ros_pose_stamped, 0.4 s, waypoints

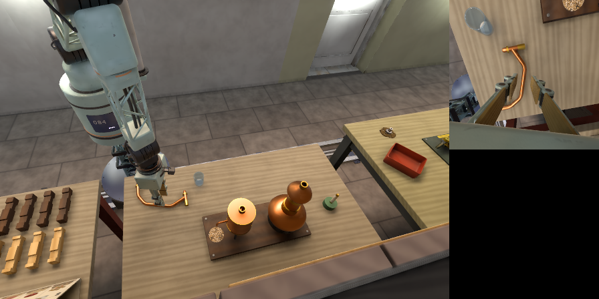R 548 231 93, 2 2 -100, 95 -32 2, 40. Base. Camera 1067 343 1027, -60 19 -78, 24 97 5
pose: {position: {x: 0.5484, y: 0.2308, z: 0.0931}, orientation: {x: -0.812, y: -0.584, z: -0.014, w: 0.000}}
gripper: {position: 0.0400}
base: {forward: 0.0000, left: 0.0000, turn_left: 0.000}

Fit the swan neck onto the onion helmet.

pose: {position: {x: 0.5437, y: 0.2164, z: 0.0659}, orientation: {x: -0.812, y: -0.583, z: -0.002, w: -0.001}}
base: {forward: 0.0000, left: 0.0002, turn_left: 0.000}
